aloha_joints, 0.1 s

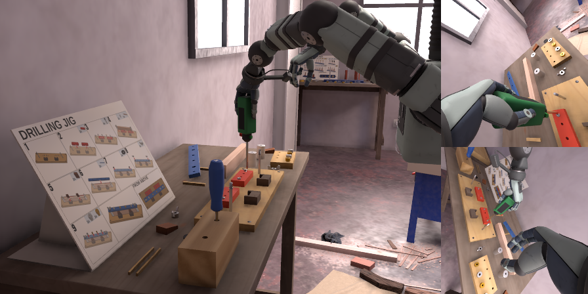R joints 165 74 54 115 78 -25 -73, 406 -320 286, -1 0 -100, 87 50 0, 22, tips 13 22 105, 20 57 106, 6 56 106, -8 34 55. L joints 124 -3 64 73 37 -20 -59, 541 -131 211, 10 7 -99, -49 87 1, 33, tips 26 -16 104, 15 -63 106, 3 -59 105, -10 -54 101. Torso joints 713. Base. Camera 251 1181 432, 26 -94 -23, -96 -27 0
[2.171, -0.060, 1.112, 1.271, 0.649, -0.357, -1.036, 0.40, 0.026, -0.016, 0.104, 0.015, -0.063, 0.106, 0.003, -0.059, 0.105, -0.010, -0.054, 0.101, 2.880, 1.285, 0.939, 2.014, 1.358, -0.440, -1.268, 0.27, 0.013, 0.022, 0.105, 0.020, 0.057, 0.106, 0.006, 0.056, 0.106, -0.008, 0.034, 0.055, 0.713, 0.000, 0.000, 0.000]

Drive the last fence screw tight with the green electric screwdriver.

[2.159, -0.065, 1.104, 1.270, 0.649, -0.356, -1.041, 0.22, 0.020, -0.053, 0.089, 0.017, -0.037, 0.097, 0.004, -0.050, 0.102, -0.010, -0.050, 0.101, 2.878, 1.282, 0.939, 2.010, 1.356, -0.441, -1.269, 0.27, 0.013, 0.022, 0.105, 0.020, 0.056, 0.106, 0.006, 0.056, 0.106, -0.008, 0.034, 0.055, 0.713, 0.000, 0.000, 0.000]
